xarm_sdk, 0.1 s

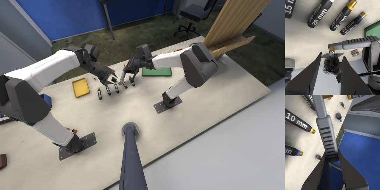R 367 -117 103, 64 56 -52, 21 53 82, 21. L 316 -26 120, -32 -58 -74, 46 -78 42, 43. Camera -102 -28 626, 42 -20 -88, -43 -90 0
right.set_servo_cartesian([367.4, -117.0, 103.2, 122.5, 12.9, 139.4])
right.set_gripper_position(239)
left.set_servo_cartesian([316.2, -25.7, 120.4, 150.8, 31.4, 14.0])
left.set_gripper_position(491)

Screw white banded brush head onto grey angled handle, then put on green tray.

right.set_servo_cartesian([367.9, -118.1, 102.2, 122.8, 13.0, 139.1])
right.set_gripper_position(183)
left.set_servo_cartesian([315.5, -26.8, 121.1, 150.2, 31.5, 13.3])
left.set_gripper_position(531)
